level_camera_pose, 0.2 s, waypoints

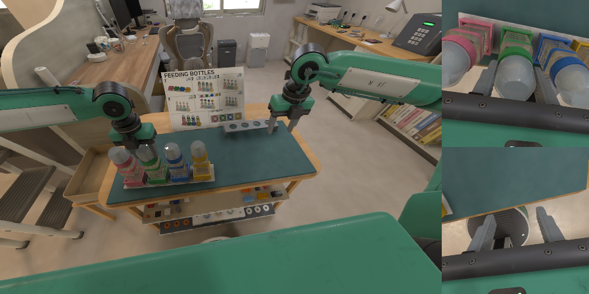R 203 346 375, 0 100 1, 100 0 10, 61. L -258 405 311, 0 100 -1, 99 0 11, 51. Base. Camera 1285, 0 76 65, 100 0 0
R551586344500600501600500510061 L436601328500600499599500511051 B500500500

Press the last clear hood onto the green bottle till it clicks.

R551587344500600501600500510061 L436604328501600498599499511040
